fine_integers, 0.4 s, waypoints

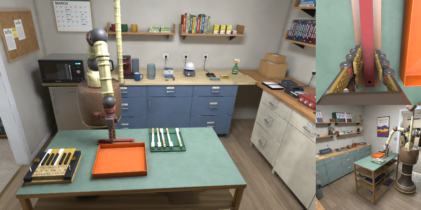R 501 151 35, -1 0 -100, 100 -2 -1, 26. Base. Camera 1715 334 853, -90 10 -42, 10 99 2
50099,15051,3500,-22376,-21953,156,2590,0,0,0

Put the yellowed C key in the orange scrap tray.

50162,15141,4205,-22480,-22057,-149,3299,0,-1,1
